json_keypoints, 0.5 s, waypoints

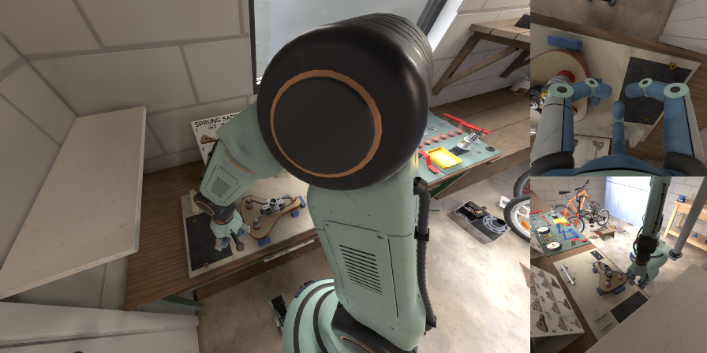R 298 206 105, 0 -1 -100, 31 95 -1, 22, tips 0 -19 132, 16 9 132, -16 9 133. Base. Head -22 51. Camera 43 182 709, 59 -23 -77, -37 -93 0
{"arm": {"points": [298.6, 206.5, 224.8, 291.6, 186.1, 105.0, 304.5, 225.5, 104.7], "thumb": [0.0, -18.8, 132.4], "index": [16.3, 9.2, 132.5], "middle": [-16.2, 9.3, 132.6]}, "base": [0.0, 0.0, 0.000], "head": [-0.376, 0.886]}

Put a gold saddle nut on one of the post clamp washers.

{"arm": {"points": [267.4, 307.7, 184.3, 256.6, 290.0, 64.3, 275.1, 327.3, 64.3], "thumb": [0.0, -18.7, 132.3], "index": [16.5, 9.2, 132.4], "middle": [-16.1, 9.3, 132.5]}, "head": [-0.375, 0.886]}
